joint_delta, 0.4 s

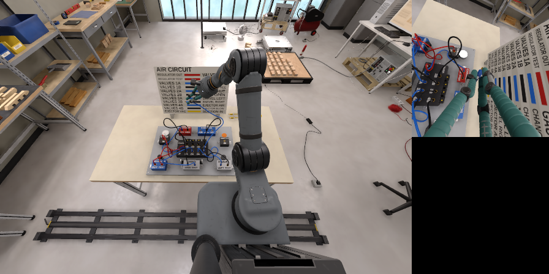R joints -5 -5 36 101 53 49 -18, 656 270 324, 21 66 -72, 51 55 66, 15. Torso joints 922. Base. Head 0 57. Camera 9 169 911, 54 0 -84, 0 -100 0

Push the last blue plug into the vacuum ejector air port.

R425541449507353409846485
